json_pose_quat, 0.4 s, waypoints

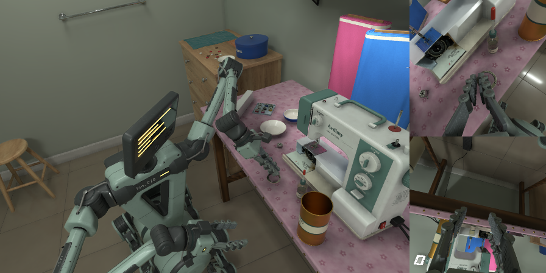R 452 118 733, 15 82 -55, -98 18 0, 55. L 381 349 802, 43 40 -81, 61 -79 -7, 6. Camera 814 -122 1445, -71 37 -60, 55 82 -14
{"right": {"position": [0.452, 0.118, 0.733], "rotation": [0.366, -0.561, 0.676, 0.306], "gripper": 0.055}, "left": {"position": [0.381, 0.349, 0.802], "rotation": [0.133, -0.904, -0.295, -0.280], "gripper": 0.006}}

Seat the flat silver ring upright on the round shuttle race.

{"left": {"position": [0.392, 0.370, 0.820], "rotation": [0.246, -0.926, -0.095, -0.272], "gripper": 0.000}}
